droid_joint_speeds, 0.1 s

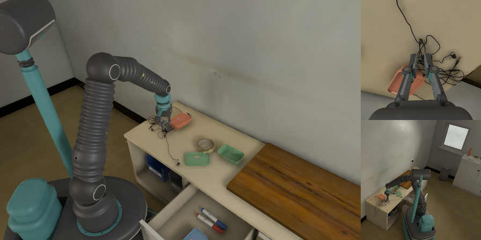R joints -58 23 110 0 47 -16, 327 432 451, 0 0 -100, -96 27 0, 14. Torso joints 89. Camera 399 -596 1282, 0 79 -61, 100 -4 -4

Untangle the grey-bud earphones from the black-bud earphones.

[-0.01, 0.03, 0.03, 0.00, -0.06, -0.04, 0.86, -0.001]
